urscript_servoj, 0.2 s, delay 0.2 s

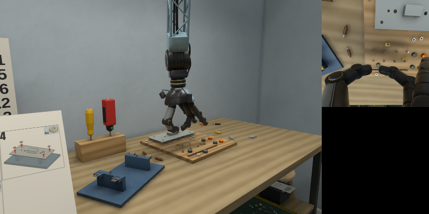R joints 15 67 -15 99 37 19 57, 623 -305 100, -2 -4 -100, -40 -91 5, 15, tips 0 -20 158, 30 122 159, 0 18 161, -30 122 159. Torso joints 800. Camera 296 537 349, 43 -89 -17, -90 -43 -2
servoj([0.2670, 1.1686, -0.2668, 1.7214, 0.6496, 0.3340, 0.9882])
rq_move(229)
set_thumb([0.000, -0.020, 0.158])
set_index([0.030, 0.122, 0.159])
set_middle([0.000, 0.018, 0.161])
set_ring([-0.030, 0.122, 0.159])
set_torso([0.800])

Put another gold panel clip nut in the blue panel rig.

servoj([0.2401, 1.2136, -0.4160, 1.6907, 0.8554, 0.4518, 1.4085])
set_index([0.030, 0.126, 0.156])
set_middle([0.000, 0.019, 0.161])
set_ring([-0.030, 0.126, 0.156])
